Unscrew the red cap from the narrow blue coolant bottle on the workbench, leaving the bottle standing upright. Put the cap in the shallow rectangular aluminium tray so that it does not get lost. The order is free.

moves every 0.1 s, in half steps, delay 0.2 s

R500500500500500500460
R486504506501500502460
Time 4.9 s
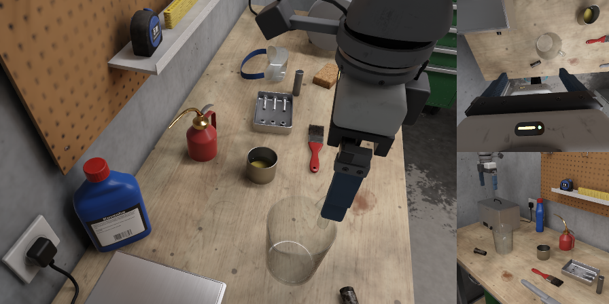C545 R529568312500600500531500595110e617504283

R462512516503502505460
R431520530504504507468
R407528540504506509500
R393532546505506512500
R391534548506506514500
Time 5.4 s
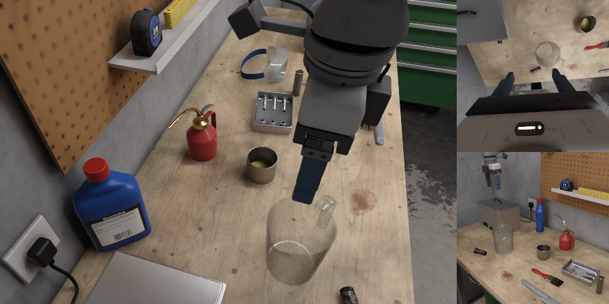C545 R517572317496600502533499594071e608505286

R388534549506506514500
R390534550506506514500
R388534549506506514500
R388532549506506514500
R389532547506506516500
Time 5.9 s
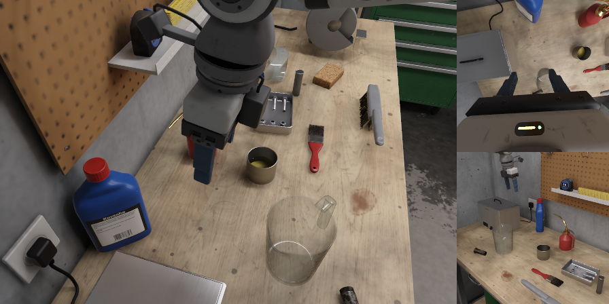C545 R490581329485599508538498593066e586513294

R390532550506506516500
R393532548506506516500
R395530547504506514500
R407526540505506512500
R424520532503504511500
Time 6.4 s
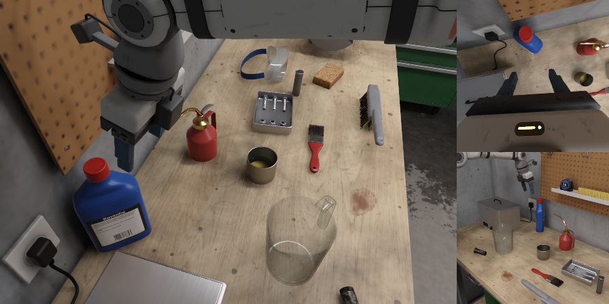C545 R462589341474596513543499590066e565527302

R448512521504502509500
R471506513
R488502505
R496500501
hold
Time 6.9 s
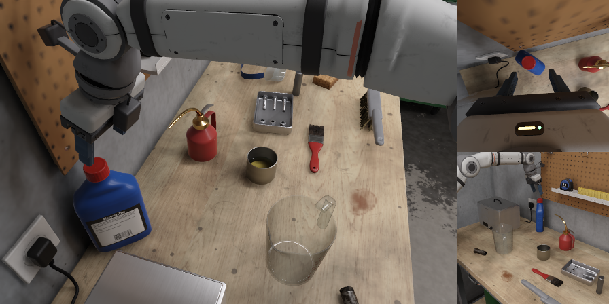C545 R450592346470594515545500590066e556537306

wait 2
R500502500
R492516498
R485532496
R478544496
R476548497500500500489
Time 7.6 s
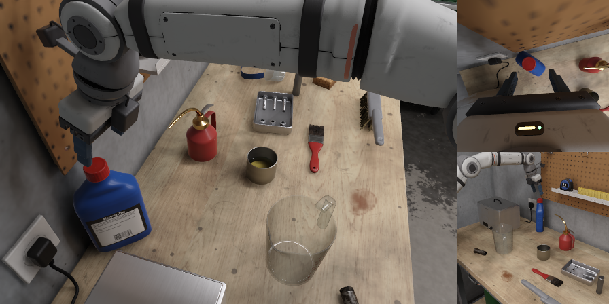C545 R449594346470594515545500590066e554539306

R481546501
R485542502
R490532505
R493522504
R497512503
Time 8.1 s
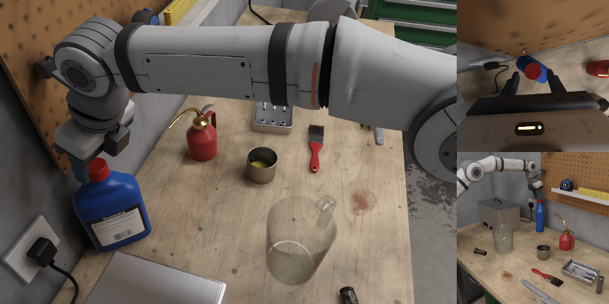C545 R444605346470594515545500590055e550545307

hold
hold
R500498500500500500460
R500498500500500500460
R501500498500500500460
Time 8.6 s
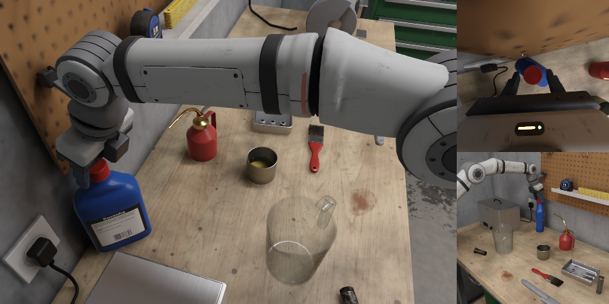C545 R444608347470594515545500590055e549545307

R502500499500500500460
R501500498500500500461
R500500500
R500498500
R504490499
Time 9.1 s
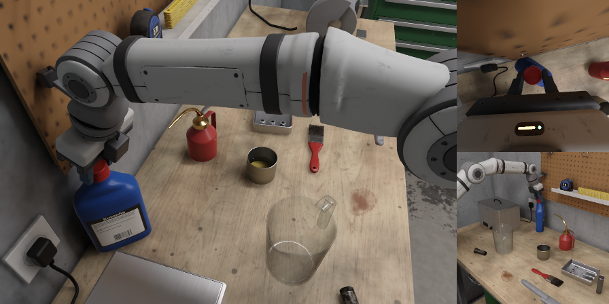C545 R444608347470594515545500589038e549545307

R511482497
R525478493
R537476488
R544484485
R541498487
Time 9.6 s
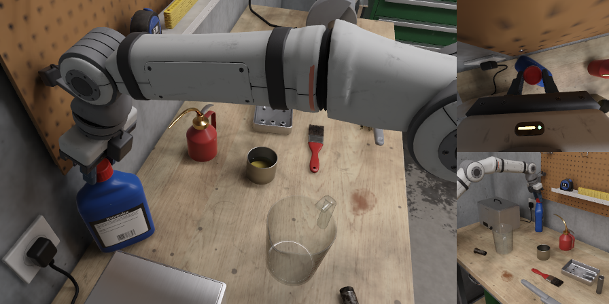C545 R447605345470594515545500590039e553540306

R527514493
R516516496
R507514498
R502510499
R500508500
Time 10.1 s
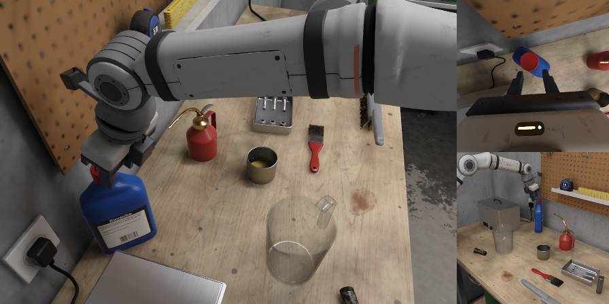C545 R454607343469594515545500590039e558534304

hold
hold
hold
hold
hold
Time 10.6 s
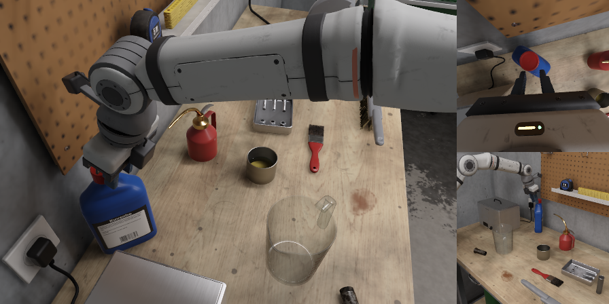C545 R454608343470594515545500590019e558534304

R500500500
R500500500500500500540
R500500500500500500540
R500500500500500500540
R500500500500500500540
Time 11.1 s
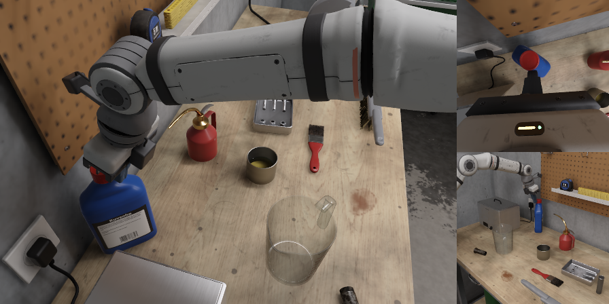C545 R454608343470594515545500590000e558534304

R500500500500500500540
R499498498500500500540
R498498499500500500533
hold
hold
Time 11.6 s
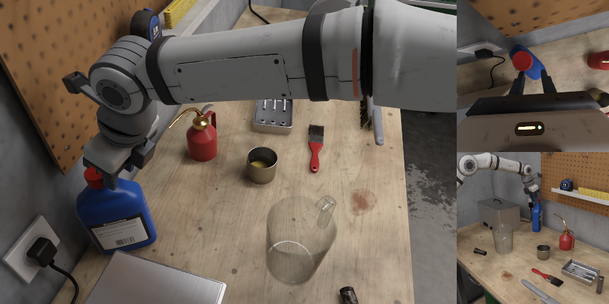C545 R454608343470594515545500590042e558535304

R502500501
hold
R493500502
R484500506
R474500509
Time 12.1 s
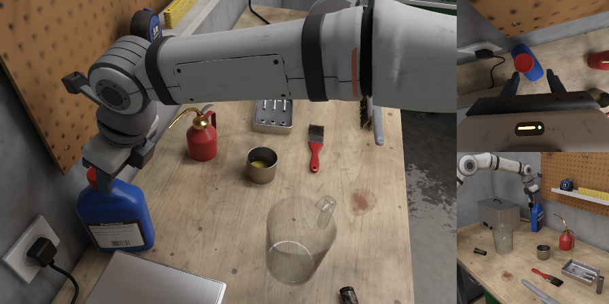C545 R453608343470594515545500590057e557535304

R470500510
R474500509
R482500505501502502500
R491498504
hold
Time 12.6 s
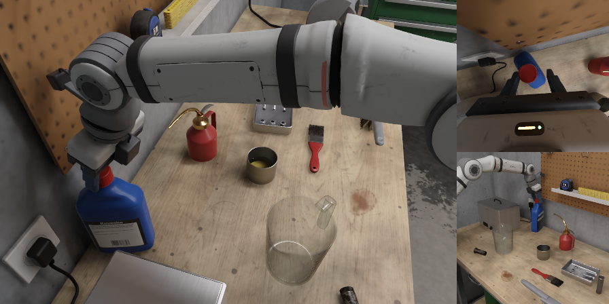C545 R447608345470594515545500589057e552541306

R499500502500500500500
R500500500500500500460
R500500500500500500460
R500500500500500500460
hold
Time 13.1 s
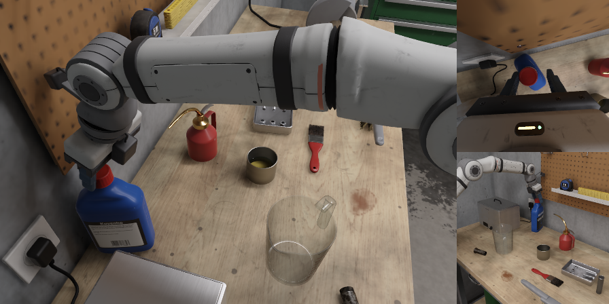C545 R447608345469594516545500589057e552541306

R502500501500500500460
R502500501500500500460
hold
R504494501
R507486498
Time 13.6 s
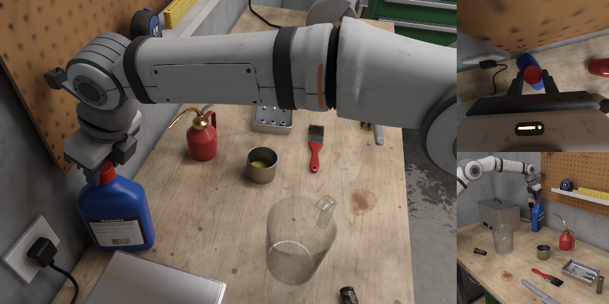C545 R447608345469594516545500589038e552541306

R520482495
R532480488
R537486488
R530492490
R518500495
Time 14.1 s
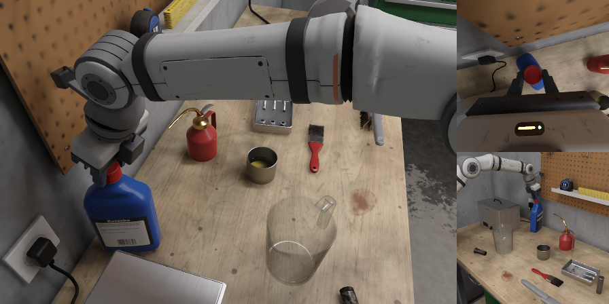C545 R452606344469594516545500589038e557536304

R507504498
hold
hold
hold
R500502500500500500528
